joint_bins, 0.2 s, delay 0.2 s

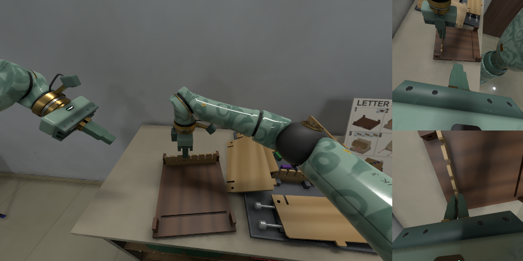R joints 96 2 -81 70 -136 114 -64, 551 41 868, -1 4 -100, -100 -7 1, 5. L joints 101 68 -75 103 159 -95 -32, 483 240 1005, -7 -70 -71, -100 9 0, 0. Torso joints 215. Base. Head 0 39. Camera 208 0 1259, 78 0 -63, 0 -100 0

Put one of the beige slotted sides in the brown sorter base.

127 129 129 129 127 127 130 1 128 128 128 128 128 128 128 0 128 128 128 128 128 128
